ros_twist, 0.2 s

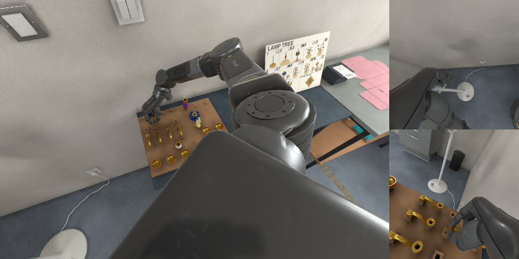R 456 -320 61, -21 14 -97, 56 83 -1, 0, tips 15 37 123, 16 58 125, 6 43 64, -10 41 57, -21 40 52. L 445 242 541, -26 0 -97, -97 0 26, 96, tips 15 12 123, 21 -106 124, 4 -106 125, -13 -107 122, -28 -104 102. Base. Head -55 57. Camera 33 -58 702, 31 -45 -84, -82 -58 0

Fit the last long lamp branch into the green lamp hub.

right_twist: {linear: {x: 0.000, y: -0.001, z: 0.075}, angular: {x: 0.00, y: 0.00, z: 0.00}}
right_gripper: {position: 0.000}
right_thumb: {thumb_x: 0.000, thumb_y: 0.000, thumb_z: 0.000}
right_index: {index_x: 0.000, index_y: 0.000, index_z: 0.000}
right_middle: {middle_x: 0.000, middle_y: 0.005, middle_z: -0.002}
right_ring: {ring_x: 0.000, ring_y: 0.000, ring_z: 0.000}
right_little: {little_x: -0.001, little_y: 0.005, little_z: -0.003}
left_twist: {linear: {x: 0.000, y: 0.000, z: 0.000}, angular: {x: 0.00, y: 0.00, z: 0.00}}
left_gripper: {position: 0.096}
left_thumb: {thumb_x: 0.000, thumb_y: 0.000, thumb_z: 0.000}
left_index: {index_x: 0.000, index_y: 0.000, index_z: 0.000}
left_middle: {middle_x: 0.000, middle_y: 0.000, middle_z: 0.000}
left_ring: {ring_x: 0.000, ring_y: 0.000, ring_z: 0.000}
left_little: {little_x: 0.000, little_y: 0.000, little_z: 0.000}
cmd_vel: {linear: {x: 0.000, y: 0.000}, angular: {z: 0.00}}
head: {pan: 0.00, tilt: 0.00}
